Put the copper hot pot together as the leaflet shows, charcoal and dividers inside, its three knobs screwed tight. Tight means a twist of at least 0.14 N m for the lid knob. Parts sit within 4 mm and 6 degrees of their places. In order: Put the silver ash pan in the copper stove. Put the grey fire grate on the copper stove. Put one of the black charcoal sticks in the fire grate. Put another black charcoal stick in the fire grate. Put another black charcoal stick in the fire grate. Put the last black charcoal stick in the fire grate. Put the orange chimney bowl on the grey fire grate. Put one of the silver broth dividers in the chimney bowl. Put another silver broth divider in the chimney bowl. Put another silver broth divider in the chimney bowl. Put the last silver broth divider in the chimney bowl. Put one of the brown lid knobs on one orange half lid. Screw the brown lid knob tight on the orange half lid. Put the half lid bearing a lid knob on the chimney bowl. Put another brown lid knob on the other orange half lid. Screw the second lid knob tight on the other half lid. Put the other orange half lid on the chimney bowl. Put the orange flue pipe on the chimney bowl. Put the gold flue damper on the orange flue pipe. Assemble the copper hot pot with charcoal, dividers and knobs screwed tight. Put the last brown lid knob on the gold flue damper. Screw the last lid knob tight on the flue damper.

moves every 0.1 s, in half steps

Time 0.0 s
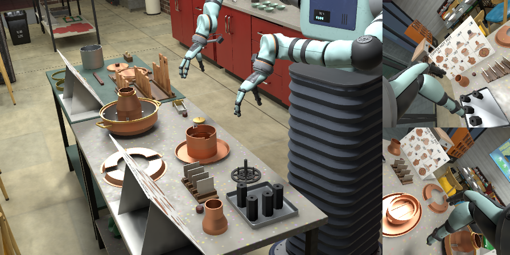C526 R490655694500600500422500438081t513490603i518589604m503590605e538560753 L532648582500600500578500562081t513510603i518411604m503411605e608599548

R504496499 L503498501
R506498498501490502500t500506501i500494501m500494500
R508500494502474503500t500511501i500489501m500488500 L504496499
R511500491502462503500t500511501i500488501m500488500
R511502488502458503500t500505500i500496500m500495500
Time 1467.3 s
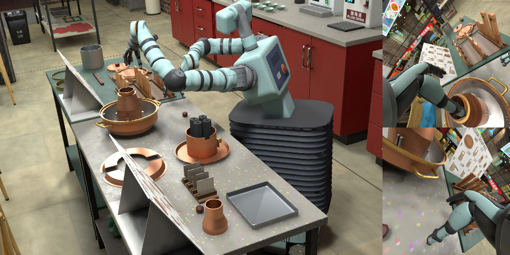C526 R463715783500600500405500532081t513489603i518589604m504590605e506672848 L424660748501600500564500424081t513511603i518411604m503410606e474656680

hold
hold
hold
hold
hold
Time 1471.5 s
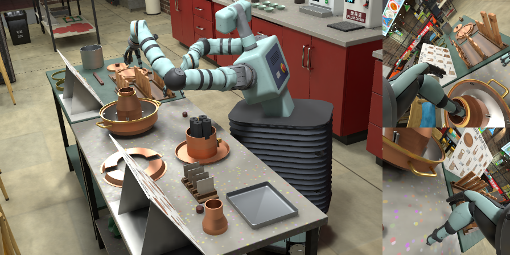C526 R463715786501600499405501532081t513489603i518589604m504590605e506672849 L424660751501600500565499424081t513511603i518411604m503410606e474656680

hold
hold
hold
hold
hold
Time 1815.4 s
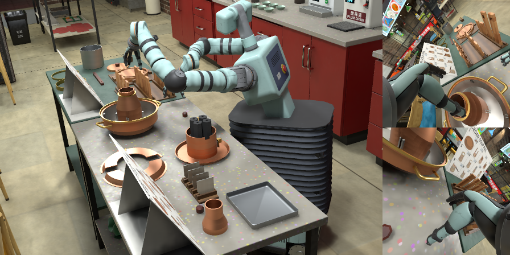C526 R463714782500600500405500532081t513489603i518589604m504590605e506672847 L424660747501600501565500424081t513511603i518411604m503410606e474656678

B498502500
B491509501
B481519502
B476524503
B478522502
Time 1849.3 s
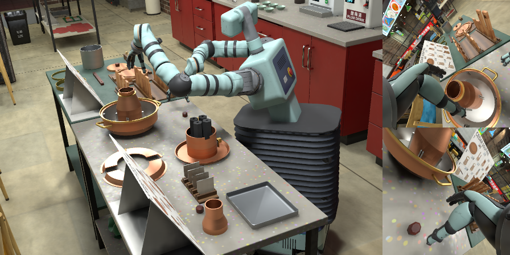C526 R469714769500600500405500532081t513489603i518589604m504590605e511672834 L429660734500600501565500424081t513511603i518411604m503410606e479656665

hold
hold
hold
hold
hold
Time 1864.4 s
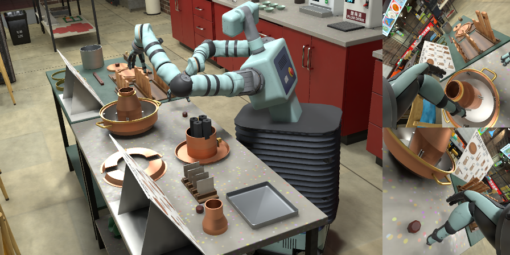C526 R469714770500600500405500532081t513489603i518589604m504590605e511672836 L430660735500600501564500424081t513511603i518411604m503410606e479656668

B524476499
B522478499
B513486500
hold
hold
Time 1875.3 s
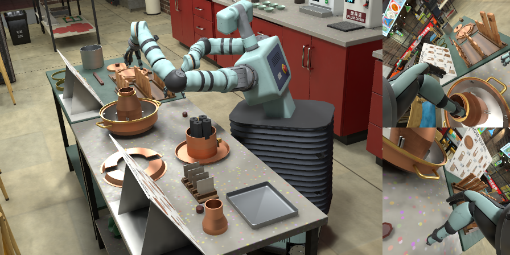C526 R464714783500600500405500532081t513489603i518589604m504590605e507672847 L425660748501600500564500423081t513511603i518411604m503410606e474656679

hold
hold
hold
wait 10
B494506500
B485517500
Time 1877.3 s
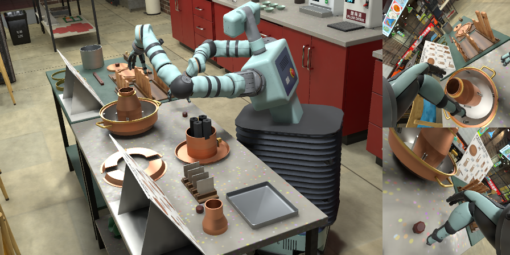C526 R470714767500600501405499532081t513489603i518589604m504590605e512672834 L430660731500600501564501423081t513511603i518411604m503410606e479656665

hold
hold
hold
hold
hold
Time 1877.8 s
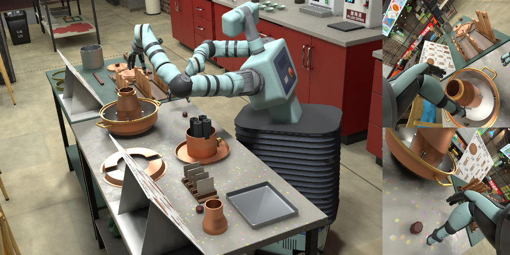C526 R469714768500600500405500532081t513489603i518589604m504590605e511672833 L430660733500600501564500423081t513511603i518411604m503410606e479656665

hold
hold
hold
hold
hold
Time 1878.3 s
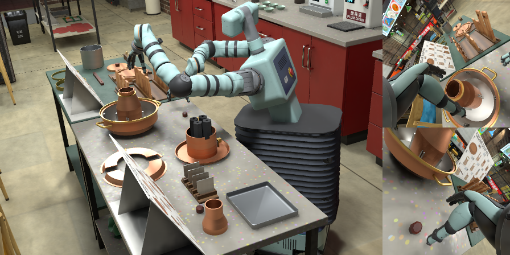C526 R469714769500600500405500532081t513489603i518589604m504590605e511672833 L429660734501600501564500423081t513511603i518411604m503410606e479656665

hold
B504496500
B513486500
B521477501
B523475501
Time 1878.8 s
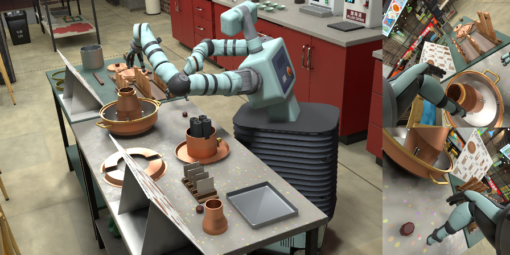C526 R467714773500600501405500532081t513489603i518589604m504590605e509672841 L428660737500600501564501423081t513511603i518411604m503410606e476656673

B518481500
B508491500
hold
hold
hold
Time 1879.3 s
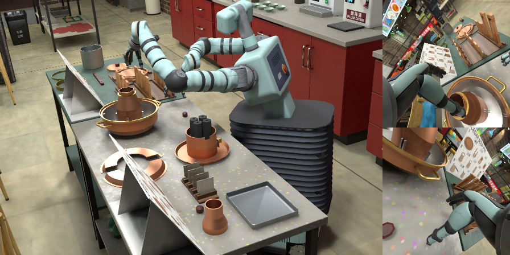C526 R465713781500600500405500532081t513489603i518589604m504590605e506672847 L425660746500600501565501424081t513511603i518411604m503410606e475656678

hold
hold
hold
hold
hold
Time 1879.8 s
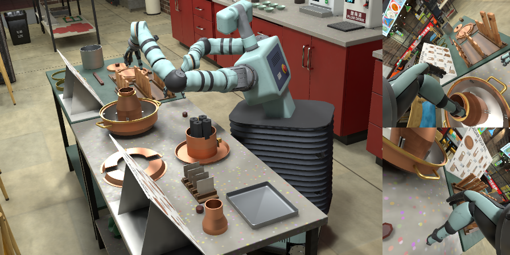C526 R464714782500600500405500532081t513489603i518589604m504590605e506672847 L425660747501600501564500424081t513511603i518411604m503410606e474656678

hold
hold
hold
hold
hold
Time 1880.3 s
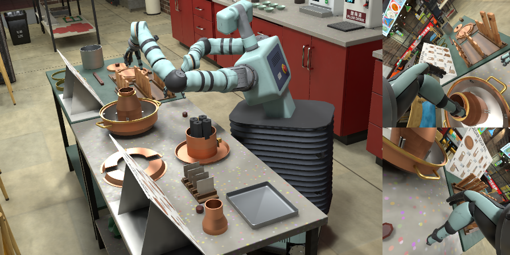C526 R464714782500600500405500532081t513489603i518589604m504590605e506672847 L425660747501600501564500424081t513511603i518411604m503410606e474656678

hold
hold
hold
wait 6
B499501500
B493507500
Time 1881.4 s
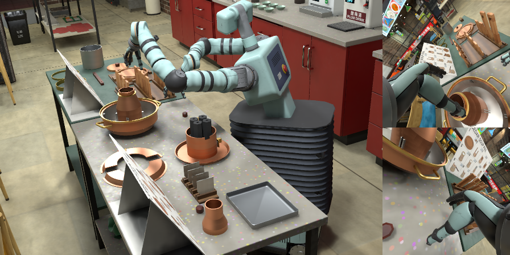C526 R464714782500600500405500532081t513489603i518589604m504590605e507672847 L425660747501600500564500424081t513511603i518411604m503410606e474656678

B484517500
B477524500
B476524500
B483517500
hold
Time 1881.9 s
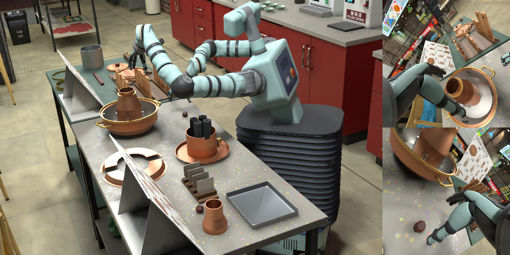C526 R471713766500600501405499532081t513489603i518589604m504590605e512672833 L431660730500600502565501424081t513511603i518411604m503410606e480656664

hold
hold
hold
hold
hold
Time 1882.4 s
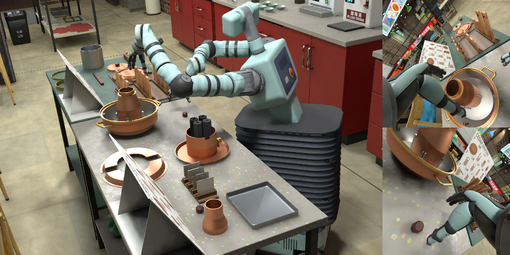C526 R470714768500600500405500532081t513489603i518589604m504590605e512672833 L430660732500600501564500424081t513511603i518411604m503410606e480656664

hold
hold
hold
hold
hold
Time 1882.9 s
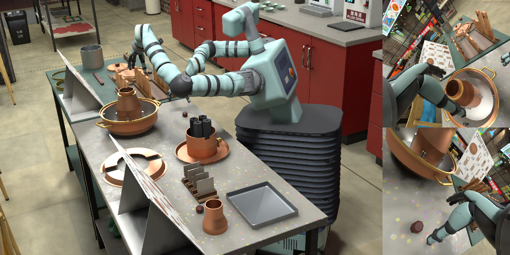C526 R470714768500600500405500532081t513489603i518589604m504590605e512672833 L430660733501600501564500424081t513511603i518411604m503410606e480656664

hold
hold
B504496500
B514486500
B523478500
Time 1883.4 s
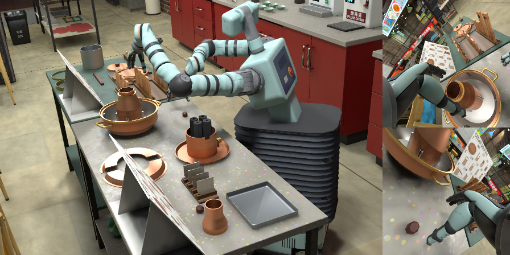C526 R468714772500600501405500532081t513489603i518589604m504590605e511672837 L429660737500600501565501424081t513511603i518411604m503410606e478656668

B525475500
B520479499
B510490500
hold
hold
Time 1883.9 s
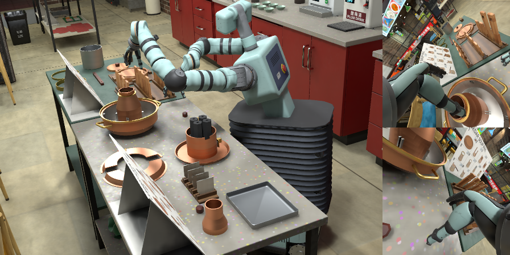C526 R464714783500600500405500532081t513489603i518589604m504590605e506672847 L424660748500600500564500424081t513511603i518411604m503410606e474656678

hold
hold
hold
hold
hold
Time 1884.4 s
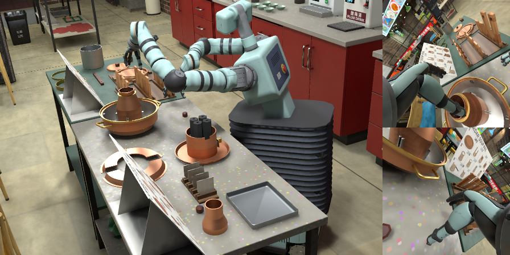C526 R464714782500600500405500532081t513489603i518589604m504590605e506672847 L424660748501600500564500424081t513511603i518411604m503410606e474656679

hold
hold
hold
hold
hold
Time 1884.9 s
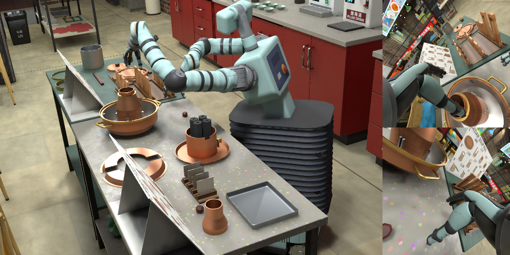C526 R464714782500600500405500532081t513489603i518589604m504590605e506672847 L424660747501600500564500424081t513511603i518411604m503410606e474656679

hold
hold
hold
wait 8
B495504500
B486513500
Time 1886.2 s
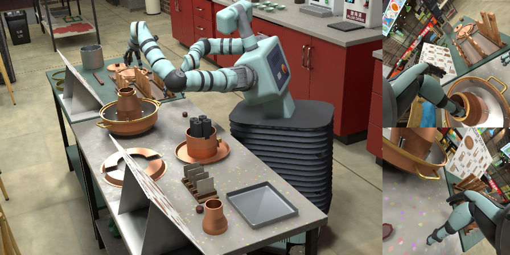C526 R464714782500600500405500532081t513489603i518589604m504590605e507672846 L424660747501600500564500424081t513511603i518411604m503410606e474656678

B477522499
B474524499
B480519499
B490509500
hold
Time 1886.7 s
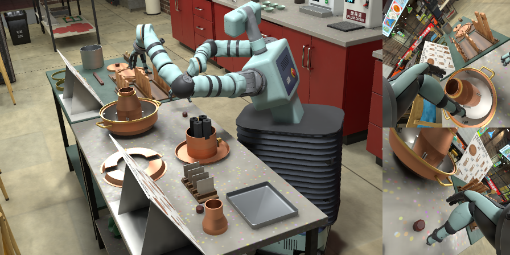C526 R471713767500600501405499532081t513489603i518589604m504590605e513672833 L432660731500600502564501423081t513511603i518411604m503410606e480656665

hold
hold
hold
hold
hold
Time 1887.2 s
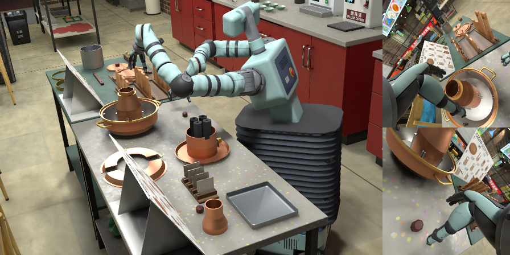C526 R470714768500600500405500532081t513489603i518589604m504590605e513672833 L431660733500600501564500423081t513511603i518411604m503410606e480656665

hold
hold
hold
hold
hold
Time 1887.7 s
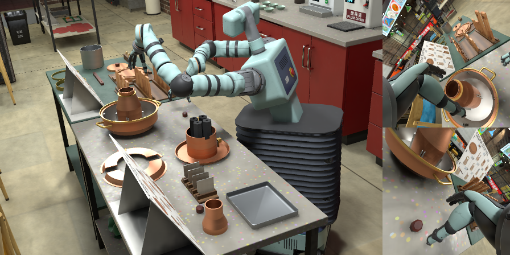C526 R470714769500600500405500532081t513489603i518589604m504590605e513672833 L431660734501600501564500423081t513511603i518411604m503410606e480656665

hold
hold
B501499500
B507493500
B517484501
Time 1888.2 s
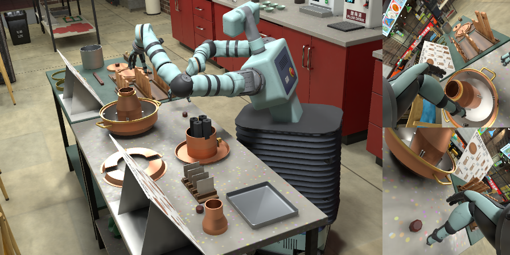C526 R470714769500600500405500533081t513489603i518589604m504590605e512672835 L430660734500600501564500423081t513511603i518411604m503410606e479656667

B525477501
B525476501
B518483501
hold
hold
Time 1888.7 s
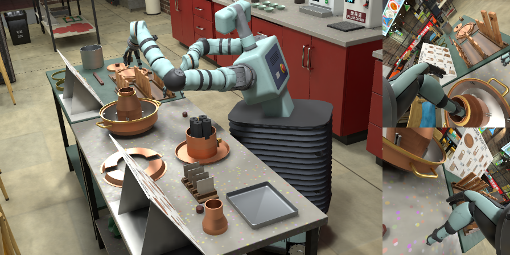C526 R463715784501600499405501532081t513489603i518589604m504590605e506672847 L423661750501600500565499424081t513511603i518411604m503410606e474656679

hold
hold
hold
hold
hold
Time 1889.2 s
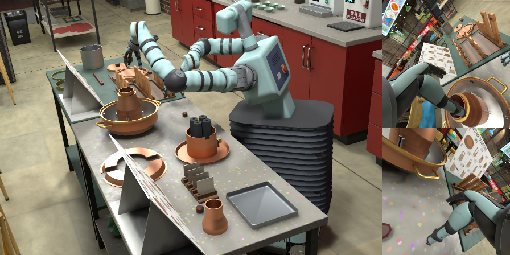C526 R464714783500600500405500532081t513489603i518589604m504590605e506672847 L424661748501600500565500424081t513511603i518411604m503410606e474656679

hold
hold
hold
hold
hold
